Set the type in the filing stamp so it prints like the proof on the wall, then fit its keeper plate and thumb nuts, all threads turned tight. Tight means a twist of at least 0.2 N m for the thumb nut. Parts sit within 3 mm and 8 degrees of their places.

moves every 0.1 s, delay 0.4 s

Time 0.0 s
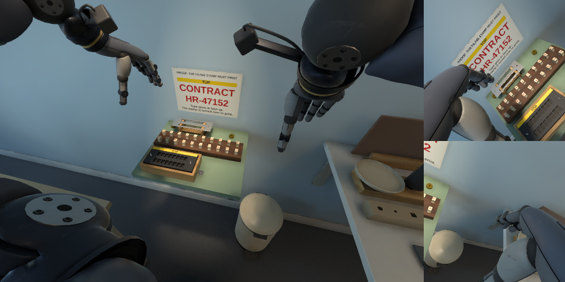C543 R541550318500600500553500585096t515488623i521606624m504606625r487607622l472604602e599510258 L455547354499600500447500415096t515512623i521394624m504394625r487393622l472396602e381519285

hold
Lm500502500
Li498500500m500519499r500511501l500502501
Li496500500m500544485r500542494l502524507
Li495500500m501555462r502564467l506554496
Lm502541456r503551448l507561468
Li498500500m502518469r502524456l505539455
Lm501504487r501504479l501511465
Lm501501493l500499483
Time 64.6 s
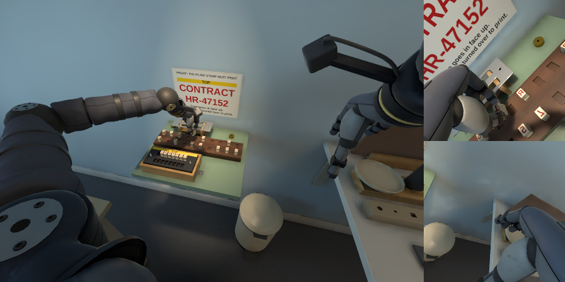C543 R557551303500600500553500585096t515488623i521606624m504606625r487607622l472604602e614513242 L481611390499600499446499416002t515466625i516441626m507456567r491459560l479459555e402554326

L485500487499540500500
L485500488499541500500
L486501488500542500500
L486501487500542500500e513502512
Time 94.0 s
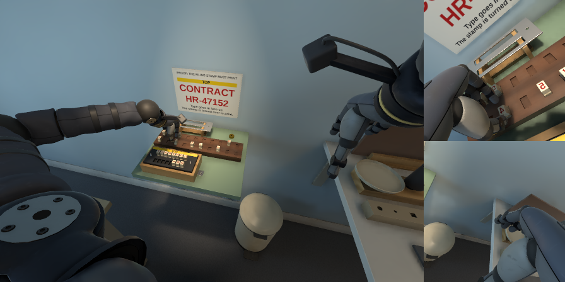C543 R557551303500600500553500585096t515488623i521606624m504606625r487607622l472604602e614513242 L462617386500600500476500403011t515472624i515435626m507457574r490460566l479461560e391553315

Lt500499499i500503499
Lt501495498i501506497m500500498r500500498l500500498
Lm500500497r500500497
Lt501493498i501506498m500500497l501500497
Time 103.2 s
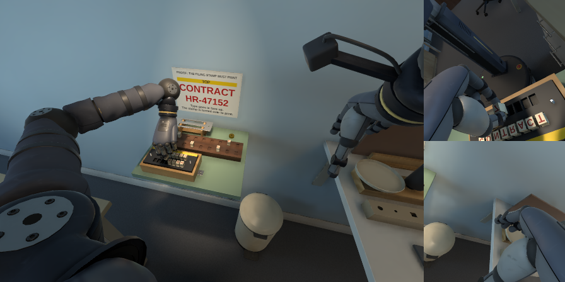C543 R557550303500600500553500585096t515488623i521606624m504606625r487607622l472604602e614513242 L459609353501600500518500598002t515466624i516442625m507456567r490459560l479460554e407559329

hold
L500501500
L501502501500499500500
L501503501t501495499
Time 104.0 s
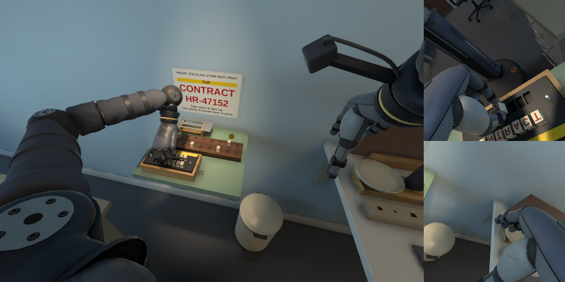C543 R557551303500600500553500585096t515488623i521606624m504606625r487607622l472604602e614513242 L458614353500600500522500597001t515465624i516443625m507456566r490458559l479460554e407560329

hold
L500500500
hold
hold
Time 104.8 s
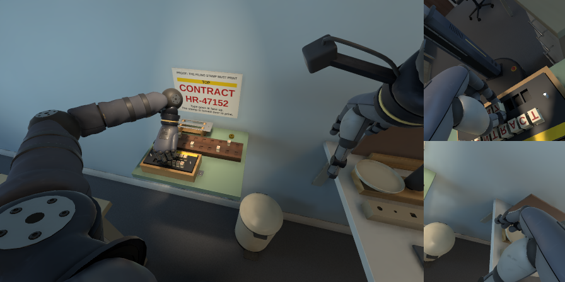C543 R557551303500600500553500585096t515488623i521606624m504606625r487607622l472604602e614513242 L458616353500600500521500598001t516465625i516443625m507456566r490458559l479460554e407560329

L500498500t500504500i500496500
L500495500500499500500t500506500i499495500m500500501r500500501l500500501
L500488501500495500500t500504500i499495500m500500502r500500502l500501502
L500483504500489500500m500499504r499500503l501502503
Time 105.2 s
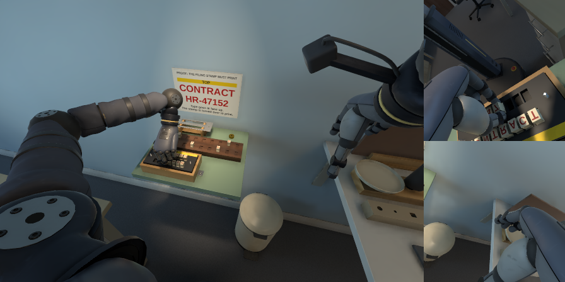C543 R557551303500600500553500585096t515488623i521606624m504606625r487607622l472604602e614513242 L458616353500600500521500598002t516466625i516442625m507456566r490458559l479460554e407561329

L499486513500477500500m500499504r499500503l501502503
L498493522500465500500i500499500r500500502
L498498527500458500500m499500502r500500502l500500502
L498500527500454500500m499500502r500500502
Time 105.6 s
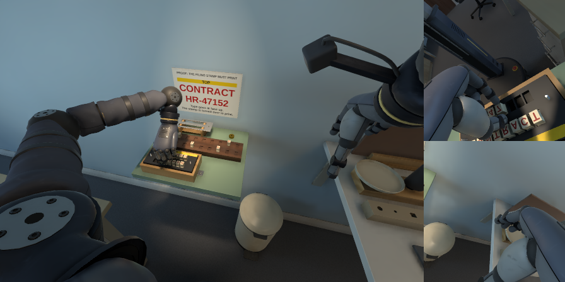C543 R557551303500600500553500585096t515488623i521606624m504606625r487607622l472604602e614513242 L458614353500600500518500598010t515471625i515437625m507456567r490458560l478460555e407560329

L498500525500453500500
L498499523500453500500m500500502l500499501
L497499523501453500500r500501501
L498500523501453500500m500501501
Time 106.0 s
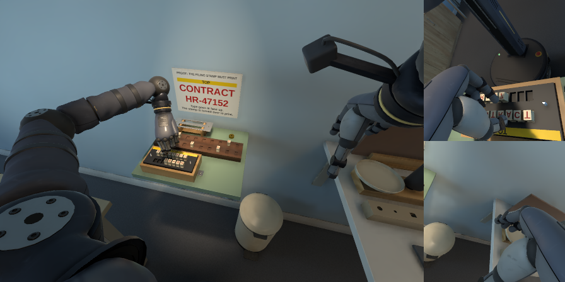C543 R557551303500600500553500585096t515488623i521606624m504606625r487607622l472604602e614513242 L458610362500600500470500595012t515472625i515435625m507455571r490459563l479462558e405559328

L498500522501454500500m500501501r500501501
L498500522501454500500
L498500522501453500500
L498500522501453500500
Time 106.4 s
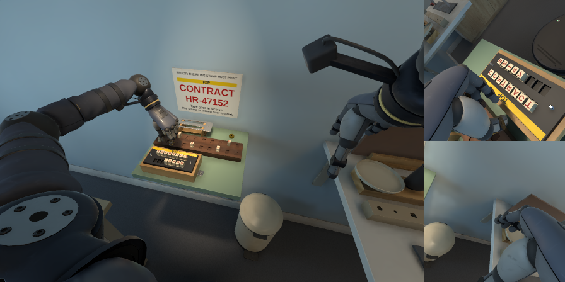C543 R557551303500600500553500585096t515488623i521606624m504606625r487607622l472604602e614513242 L457610373499600499414500551012t515472625i515435625m506456573r490459565l478461559e398557323

L499500522501456500500
L499500521501458500500
L499503521501459500500
L500507522501460500500
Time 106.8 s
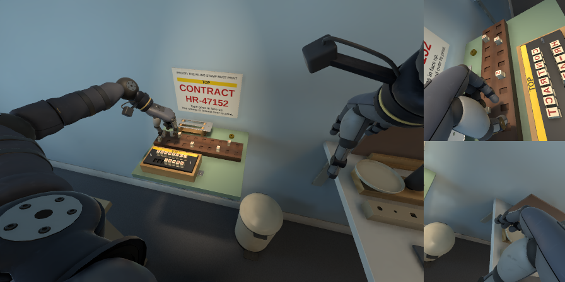C543 R557551303500600500553500585096t515488623i521606624m504606625r487607622l472604602e614513242 L456610383499600499402499482011t515472625i515435625m506457574r490460566l478461559e392553316

L501511519501463501500
L500517512501469501500e508504511
L500517506502479501500
L501508502502490501500
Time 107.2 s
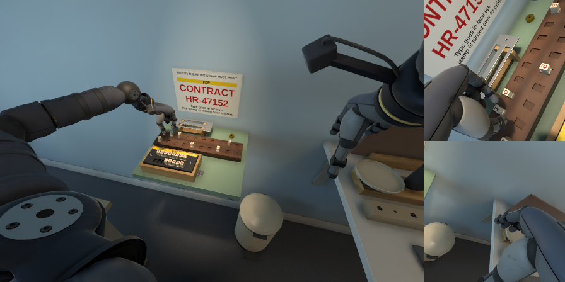C543 R557551303500600500553500585096t515488623i521606624m504606625r487607622l472604602e614513242 L455610393500600499433499425011t515472625i515435625m506457574r490460566l478461559e390552314

hold
L500500499500500500500
hold
hold
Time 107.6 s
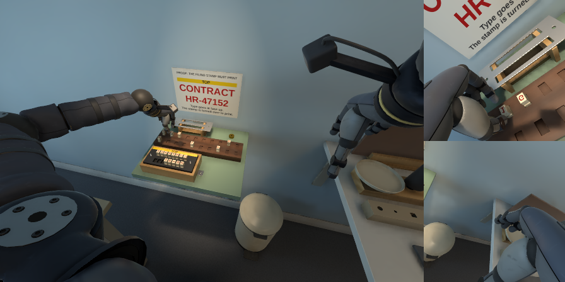C543 R557551303500600500553500585096t515488623i521606624m504606625r487607622l472604602e614513242 L455616399500600500474500403011t515472625i515435625m506457574r490460566l478461559e393554318

L500508500t499494500i500504500
L500514500
L500510500t500494500i500505500
L500503500500501500500t500495500i500505500
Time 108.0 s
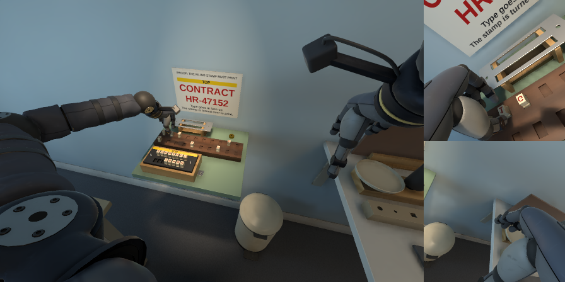C543 R557551303500600500553500585096t515488623i521606624m504606625r487607622l472604602e614513242 L455617399500600500476500403011t515472625i515435625m506457574r490460566l478461559e394554318

Lt500499500i500505500
Lt500496499i500502499
Lt501493498i501505498m500500497r500500498l500500498
L500500500r500500497l501500497
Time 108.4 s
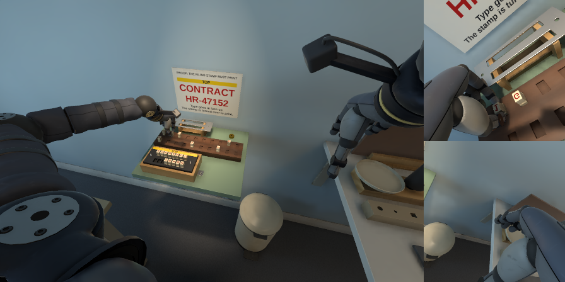C543 R557551303500600500553500585096t515488623i521606624m504606625r487607622l472604602e614513242 L455621399500600500476500403004t515467625i515439626m506457574r490460566l478461559e394555318

L500497500t501492498i501507498m500500497
L500489500500502500500m500500497r500500497l501499497
L500482499500506500500m500500497r500500497
L500478496500517500500
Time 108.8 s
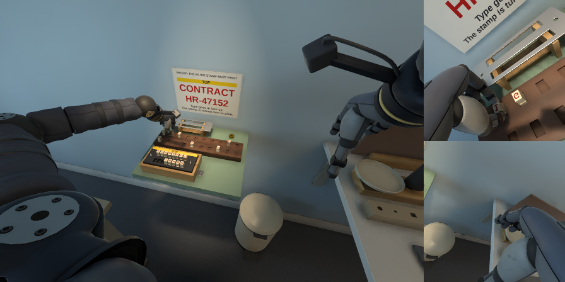C543 R557551303500600500553500585096t515488623i521606624m504606625r487607622l472604602e614513242 L455621399500600500475500403002t515466625i516440625m506457573r490460565l478461558e394555318

L500477492500528500500m500500497r500499498l500500498
L500481486500535500500
L500487482500539500500
L499492480500540499500
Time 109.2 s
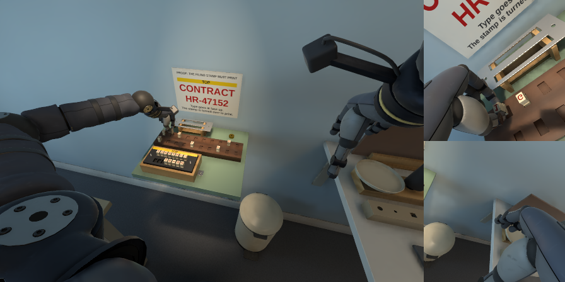C543 R557551303500600500553500585096t515488623i521606624m504606625r487607622l472604602e614513242 L455616398500600500468500405002t515465625i516440625m506456569r490460561l479460555e393554318

L500497479499541499500
L500499479499542500500
L501500479499542500500
L501501480499542500500
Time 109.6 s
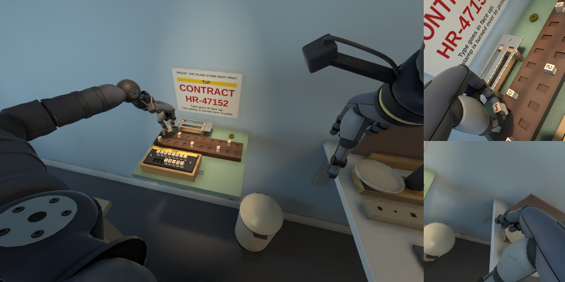C543 R557551303500600500553500585096t515488623i521606624m504606625r487607622l472604602e614513242 L455608392499600500423500436002t515465625i516440625m506456567r490459560l479460554e390551314

L500501480499542500500
L500501480499542500500
L500500480499541500500e516505516
L500500479499541500500e515503514
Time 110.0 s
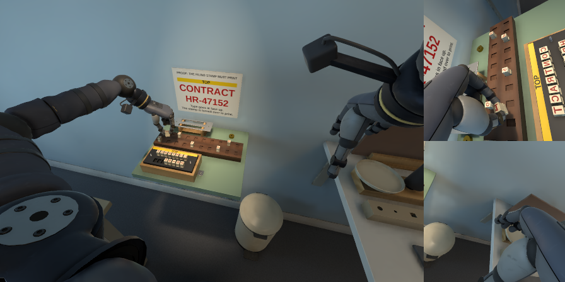C543 R557551303500600500553500585096t515488623i521606624m504606625r487607622l472604602e614513242 L455608383500600500400500494002t515465625i516440625m506456567r490459560l479460554e392552316

L500501479500542501500
L500501479500542501500
L500500478499542501500
L499500476499542501500
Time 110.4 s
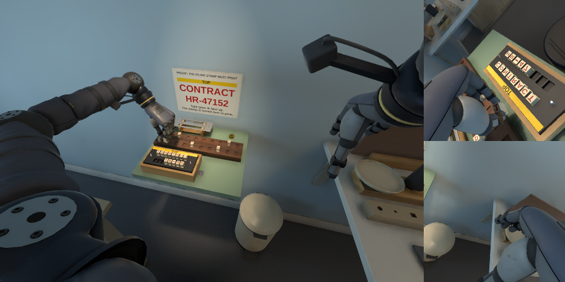C543 R557551303500600500553500585096t515488623i521606624m504606625r487607622l472604602e614513242 L455608374501600500416500554002t515465625i516440625m506456567r490459560l479460554e398556322

L499501475500541501500
L500502476500538501500
L500504477499533502500e503496503
L500510485499522501500e502496502
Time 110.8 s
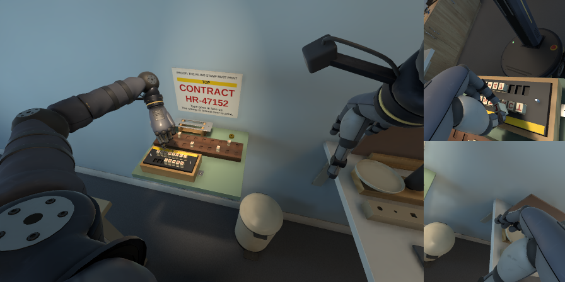C543 R557551303500600500553500585096t515488623i521606624m504606625r487607622l472604602e614513242 L455608365501600500465500594002t515465625i516440625m506456567r490459560l479460554e403557326

L499515494500510500500
L499512498
hold
L500500500500500501500
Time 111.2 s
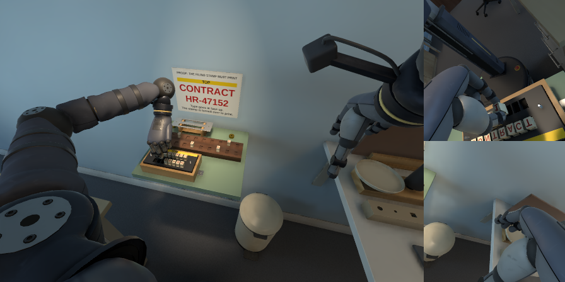C543 R557551303500600500553500585096t515488623i521606624m504606625r487607622l472604602e614513242 L454609355500600500518500598002t515465625i516440625m506456567r490459560l479460554e405557328

hold
L501500500
L501501501
L501502501
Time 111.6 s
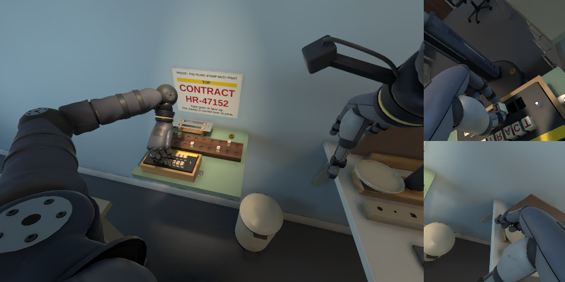C543 R557551303500600500553500585096t515488623i521606624m504606625r487607622l472604602e614513242 L454613354500600500523500597002t515465625i516440625m506456567r490459560l479460554e405558328

L501503501
L501504500
L500505500
L500505500
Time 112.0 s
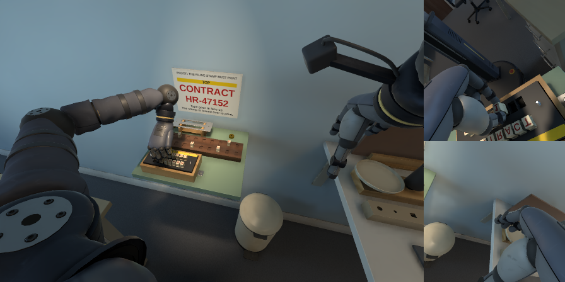C543 R557551303500600500553500585096t515488623i521606624m504606625r487607622l472604602e614513242 L454613354500600500523500597002t515465625i516440625m506456567r490459560l479460554e405558328

L500504500
L500503499
hold
L500500500
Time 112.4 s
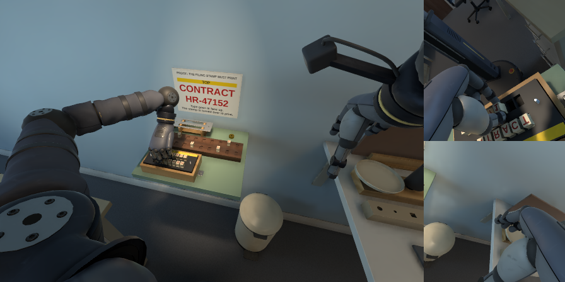C543 R557551303500600500553500585096t515488623i521606624m504606625r487607622l472604602e614513242 L455615354500600500523500597002t515465625i516440625m506456567r490459560l479460554e406559329

hold
Lt500495499i500505499
Lt500499500i500501500
L500501500t500501500i500499500
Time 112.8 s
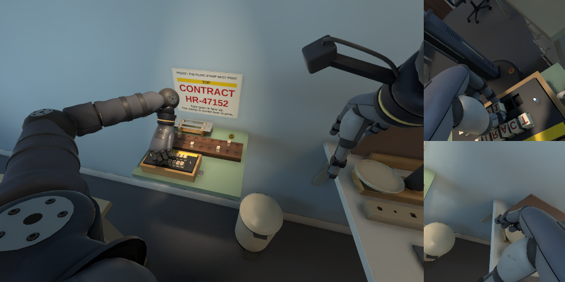C543 R557551303500600500553500585096t515488623i521606624m504606625r487607622l472604602e614513242 L455616354500600500523500597002t515465625i516440625m506456567r490459560l479460554e406559328

L500500500t500503500i500498500
Lt500504500i500497500
L500498500t500506500i499496500
L500494500500499500500m500500502r500500502l500500502
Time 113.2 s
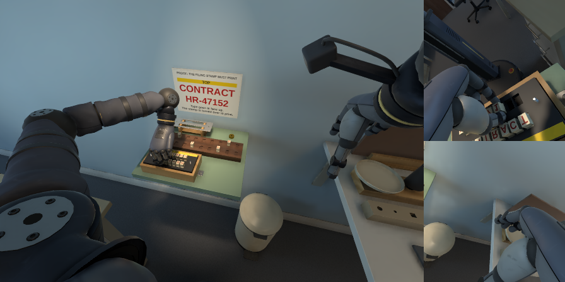C543 R557551303500600500553500585096t515488623i521606624m504606625r487607622l472604602e614513242 L455616354500600500523500597003t515466625i515439626m506456567r490459560l479460554e406559329

L501487501500494500500i499499500r500500503l500500503
L503484503500486500500t500501500m500500502r500500504l500500503
L508488509500473500500m500500502l500500503
L513493514500462500500m500500502r500500502
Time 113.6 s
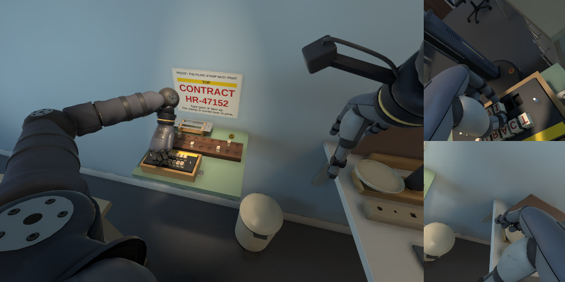C543 R557551303500600500553500585096t515488623i521606624m504606625r487607622l472604602e614513242 L455616354500600500523500597010t515470625i515435626m506456567r490459560l479460554e406559328

L515497516500457500500m500500502r500500502
L515499516500454499500m500500502l500500501
L514500514500453499500m500500502e485492489
L512500514500454500500m500500502r500501501
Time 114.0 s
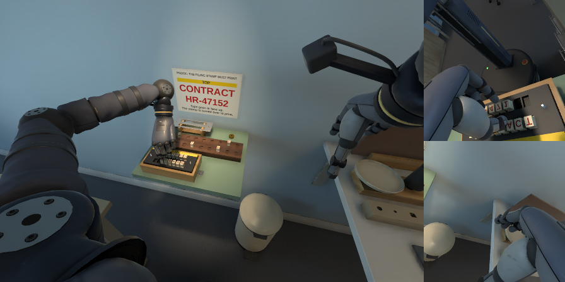C543 R557551303500600500553500585096t515488623i521606624m504606625r487607622l472604602e614513242 L457610357499600500492500600012t515472625i515435626m506457570r490459564l478460557e405558328

L512500514501454500500m500500502l501501501
L513500513501453500500m500500502
L512500512501453500500
L512500512501454499500
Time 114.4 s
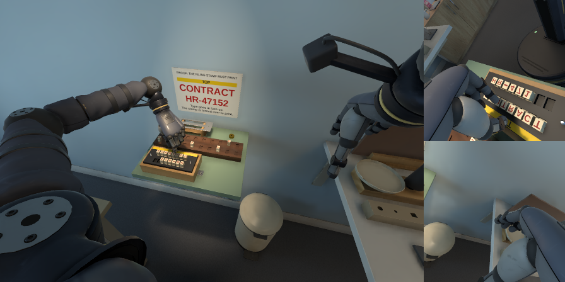C543 R557550303500600500553500585096t515488623i521606624m504606625r487607622l472604602e614513242 L464609364499600499430500571012t515472625i515435626m507457572r490459565l478460559e401556325

L512500512501457499500
L512500512501459500500
L512500511501461500500
L512500511501463500500
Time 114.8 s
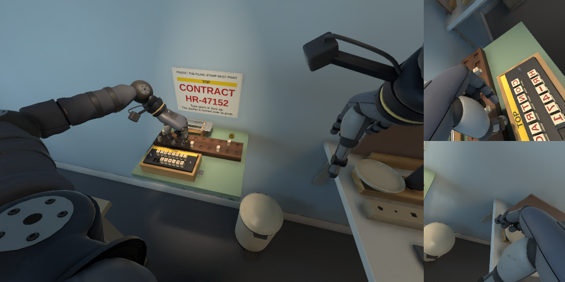C543 R557550303500600500553500585096t515488623i521606624m504606625r487607622l472604602e614513242 L469609370499600499400499508011t515472625i515435626m507457574r490460566l479461560e394553318

L512502511501463500500
L512506511501463500500
L511509511501463500500
L509513509501466500500
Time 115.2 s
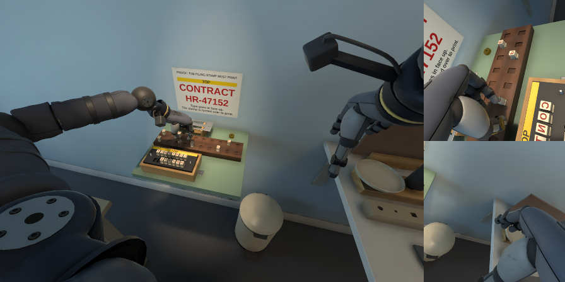C543 R557550303500600500553500585096t515488623i521606624m504606625r487607622l472604602e614513242 L474609375499600499415499448011t515472625i515435626m507457574r490460566l479461560e391552315

L506517505501471501500e516508515
L503513502500482501500
hold
hold
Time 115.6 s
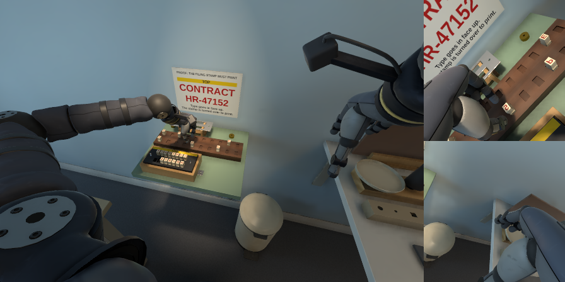C543 R557550303500600500553500585096t515488623i521606624m504606625r487607622l472604602e614513242 L479612380501600499455500410011t515472625i515435626m507457574r490460566l479461560e396555320

hold
L500508499t501495500i501504500
L500514498t500493500i501507500
L500510499t500493500i501507500
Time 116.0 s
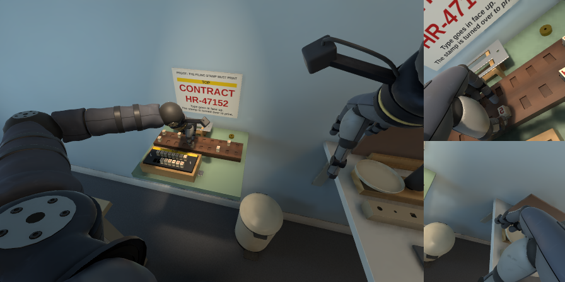C543 R557551303500600500553500585096t515488623i521606624m504606625r487607622l472604602e614513242 L480617381500600499476500403011t515472625i515435626m507457574r490460566l479461560e400558324

Lt500494499i501507499
Lt500497499i500504499
Lt501493497i501507497m500500498r500499498l500500498
Lm500500497r500500497
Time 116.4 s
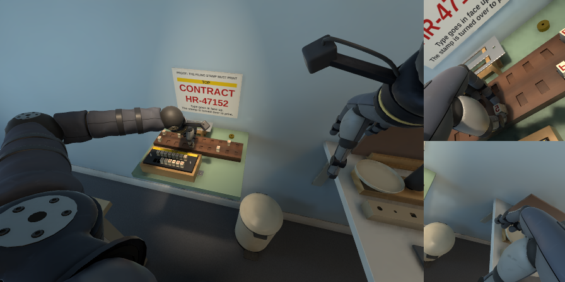C543 R557551303500600500553500585096t515488623i521606624m504606625r487607622l472604602e614513242 L480621381500600499476499403004t515467625i516439626m507457574r490460566l479461560e401559324

Li501507498m500500497r500500497l501500497
L500496499m500500497r500500497
L499485499m500500497r500500497l500500498
L497474497
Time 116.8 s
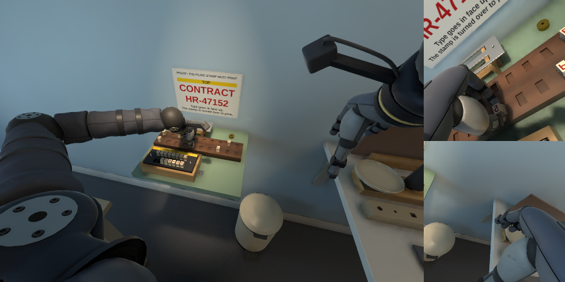C543 R557551303500600500553500585096t515488623i521606624m504606625r487607622l472604602e614513242 L480621381500600500476500403003t515466625i516441626m507457573r490460565l479461559e401559324

L490471490t500494499m500500497r500499498l500499498
L480476482
L469486473
L462494467500499500500
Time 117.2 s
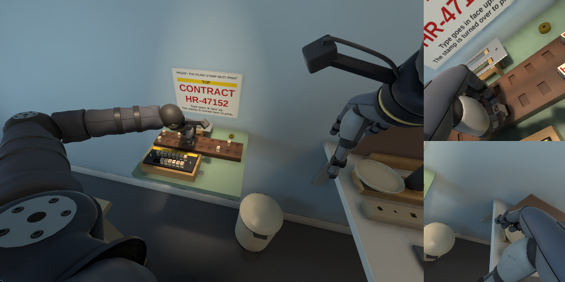C543 R557551303500600500553500585096t515488623i521606624m504606625r487607622l472604602e614513242 L480617380500600500476500403003t515466624i516441626m507456569r490460561l479461556e400558324

L460498464
L461500465
L467502470e478481456
L474504477
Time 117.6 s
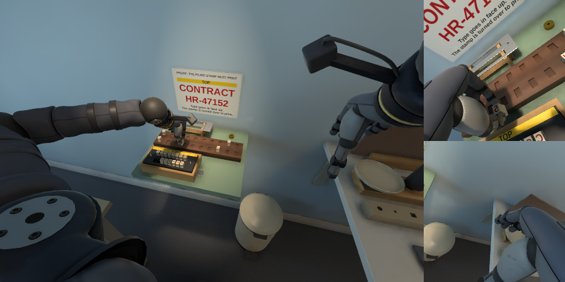C543 R557551303500600500553500585096t515488623i521606624m504606625r487607622l472604602e614513242 L469608371500600500476500403003t515467625i516441626m507456567r491459560l479460554e391552316

L485510487
L494516495
L499511500
hold
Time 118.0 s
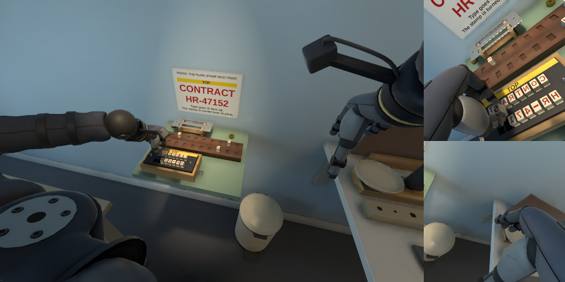C543 R557551303500600500553500585096t515488623i521606624m504606625r487607622l472604602e614513242 L453609357500600500477500403003t515467625i516441626m507456567r491459560l479460554e379543296

L500500500
hold
hold
L501501501500498500500
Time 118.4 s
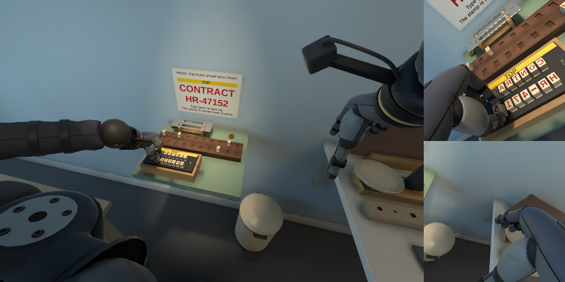C543 R557551303500600500553500585096t515488623i521606624m504606625r487607622l472604602e614513242 L450613355500600500477500403003t515467625i516441626m507456567r491459560l479460554e378541291

L502501501500497500500
L501502500
L500504500
L500505500
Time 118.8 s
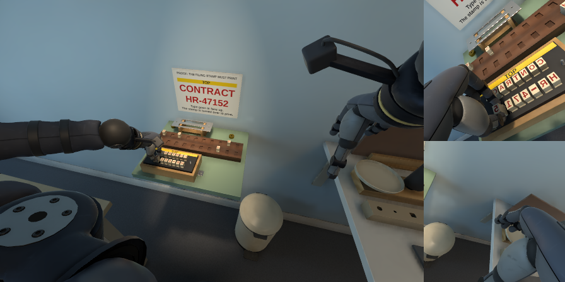C543 R557551303500600500553500585096t515488623i521606624m504606625r487607622l472604602e614513242 L450613355500600500477500403003t515467625i516441626m507456567r491459560l479460554e378541292

L500505500
L500505500
hold
hold
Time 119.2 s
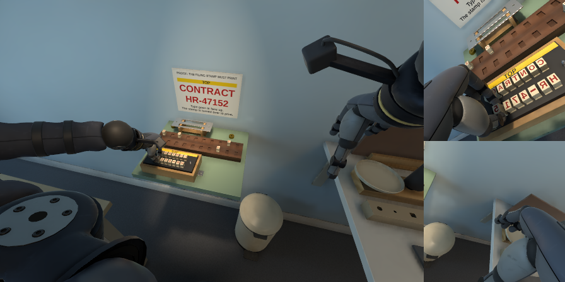C543 R557551303500600500553500585096t515488623i521606624m504606625r487607622l472604602e614513242 L451615355500600500479500402003t515467625i516441626m507456567r491459560l479460554e378541293

L500500500t501494498i501506498r499499499
L500501500t500497499i500503499
Lt500501500i500499500r500501500
L500499500t500502500i500498500r501501501
L500497500t500503500i499496500
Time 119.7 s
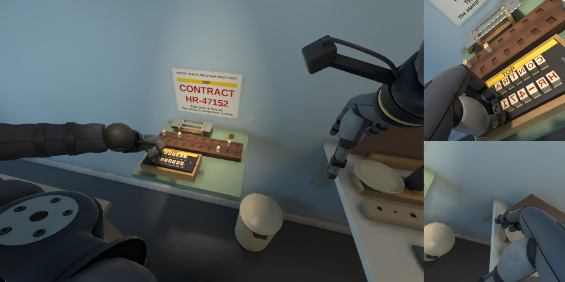C543 R557551303500600500553500585096t515488623i521606624m504606625r487607622l472604602e614513242 L451616355500600500479500402003t515467625i516441626m507456567r491459560l479460554e378542293

L501495500t500504500i499496500
L500488502i499495500m500500502r500500502l500500502
L499482508m500499503r499500503l500500503
L497486521t501500500m499499504r499499503
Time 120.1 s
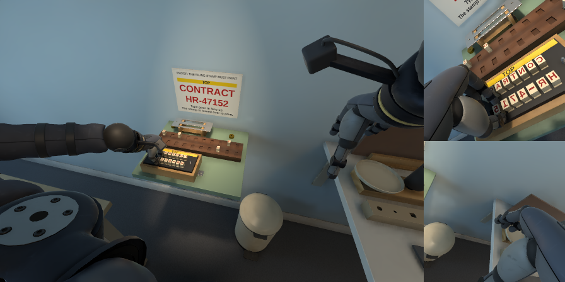C543 R557551303500600500553500585096t515488623i521606624m504606625r487607622l472604602e614513242 L451616355500600500479500402005t514468625i516440626m507456567r490459560l479460554e378542294

L496495535500501500500m499499503r499500502
L495499546r500500502l500500502
L494500551500501500500m500500502r500500502
L494500553501501500500m500500502r500500502
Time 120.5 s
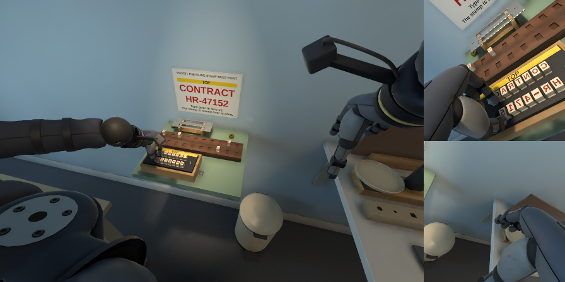C543 R557551303500600500553500585096t515488623i521606624m504606625r487607622l472604602e614513242 L451611357500600500479500402011t514472625i515435626m507456569r491460562l479460556e378541293

L494500552501501500500l500501501
L494502549m500500502
L495507543501501500500
L497515529m500501501
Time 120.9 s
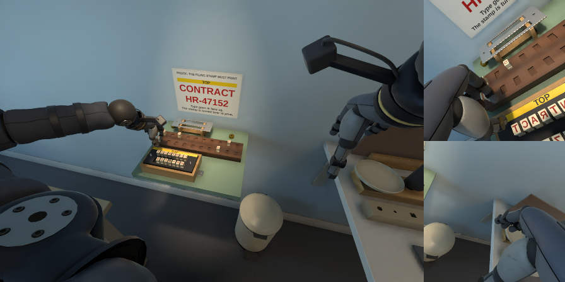C543 R557551303500600500553500585096t515488623i521606624m504606625r487607622l472604602e614513242 L449610375500600499478499403012t515472625i515434626m506456571r490459565l479460558e382545301

L498521514
L499514505
L499504501
hold
